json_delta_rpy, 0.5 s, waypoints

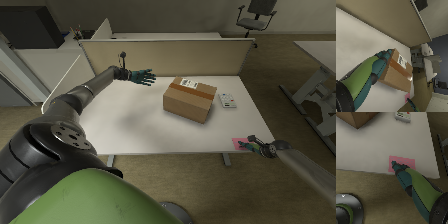R 580 -88 34, -42 10 -90, 88 29 -38, 29, tips 55 104 74, 26 140 101, 5 155 100, -18 145 97, -39 122 87. L 581 537 253, 39 -91 -13, -73 -39 56, 30, tips 55 -104 75, 27 -143 97, 4 -154 102, -18 -145 97, -40 -122 85. Camera 109 48 766, 49 40 -77, 63 -78 0

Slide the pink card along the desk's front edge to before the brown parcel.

{"right": {"position": {"x": -31.5, "y": 38.8, "z": -10.0}, "rotation": {"roll": -0.2, "pitch": 0.7, "yaw": 0.0}, "grip": 0.29, "thumb": {"thumb_x": 1.0, "thumb_y": 0.0, "thumb_z": 0.0}, "index": {"index_x": -0.2, "index_y": 2.2, "index_z": -3.1}, "middle": {"middle_x": -1.8, "middle_y": -3.0, "middle_z": 3.1}, "ring": {"ring_x": 0.1, "ring_y": 0.0, "ring_z": 0.0}, "little": {"little_x": -1.1, "little_y": 1.4, "little_z": -3.4}}, "left": {"position": {"x": 0.0, "y": 0.2, "z": 0.2}, "rotation": {"roll": 0.0, "pitch": 0.1, "yaw": 0.2}, "thumb": {"thumb_x": 1.0, "thumb_y": 0.5, "thumb_z": -0.2}, "index": {"index_x": -0.3, "index_y": 0.4, "index_z": 0.4}, "middle": {"middle_x": 0.0, "middle_y": 0.0, "middle_z": -0.1}, "ring": {"ring_x": 0.1, "ring_y": 0.3, "ring_z": 0.3}, "little": {"little_x": 0.4, "little_y": -0.6, "little_z": -0.3}}}
